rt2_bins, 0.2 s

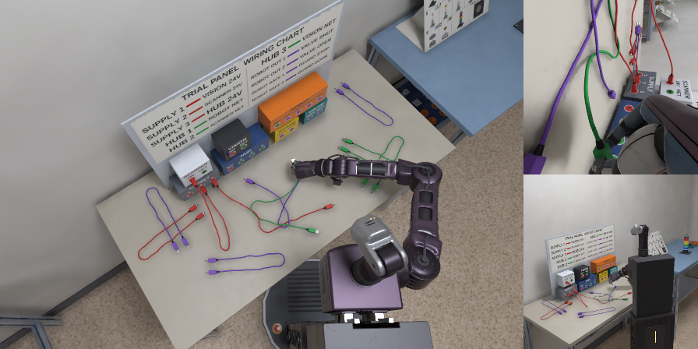R 492 115 61, 66 34 -67, -45 89 0, 3, tips 12 27 105, 13 49 105, 6 37 53, -8 36 47, -19 35 43. Base. Camera -61 242 1322, 38 0 -92, -2 -100 -1

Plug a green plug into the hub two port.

0 128 128 128 128 128 128 254 128 128 128 128 128 128 128 128 128 128 128 128 128 128 128 142 115 140
